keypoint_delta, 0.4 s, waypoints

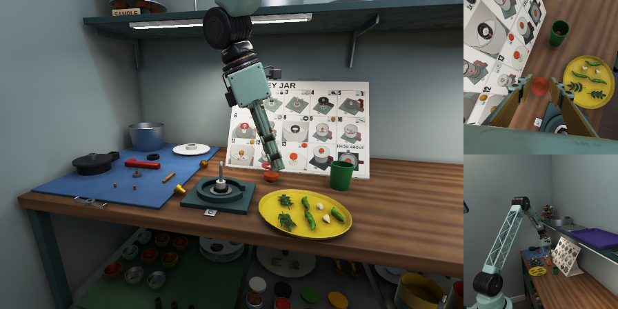R 115 198 590, 37 93 0, 0 0 -100, 49. Camera 266, 0 30 95, 100 -1 0

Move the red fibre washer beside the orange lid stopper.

R502514501498500499501501508
